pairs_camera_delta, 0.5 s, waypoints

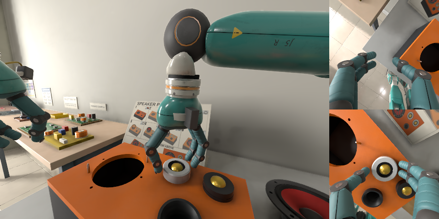R 25 114 241, -4 96 29, 94 -6 34, 63, tips 0 -40 145, 12 39 147, -12 40 147. L -297 55 228, -4 90 44, 99 -2 13, 35, tips 0 27 146, 12 -25 147, -12 -25 147. Base. Camera 293, 0 -99 -15

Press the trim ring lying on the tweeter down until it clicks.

R: position x=+0 y=-12 z=-1 rotation rx=-7.9 ry=+0.5 rz=-2.7 grip=-27 thumb thumb_x=+0 thumb_y=+17 thumb_z=-1 index index_x=+0 index_y=-15 index_z=-1 middle middle_x=+0 middle_y=-16 middle_z=-1 | L: position x=+0 y=+0 z=+0 grip=-1 thumb thumb_x=+0 thumb_y=+0 thumb_z=+0 index index_x=+0 index_y=-1 index_z=+0 middle middle_x=+0 middle_y=+0 middle_z=+0 | base forward=+0 left=+0 turn_left=+0.0
